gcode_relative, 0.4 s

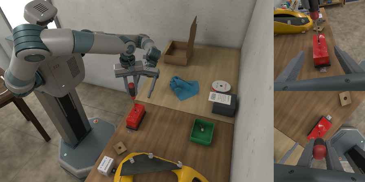R 543 39 229, 0 0 -100, -79 -61 0, 29. L 531 133 126, 11 -86 -50, -99 -13 0, 85. Base. Camera 978 -520 875, -43 60 -67, 85 52 -9

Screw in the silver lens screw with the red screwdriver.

T1 G91 G1 X0.3 Y-0.7 Z-0.4 A0.2 B-0.5 C47.8 S18.7
T2 G91 G1 X-0.1 Y-0.4 Z0.1
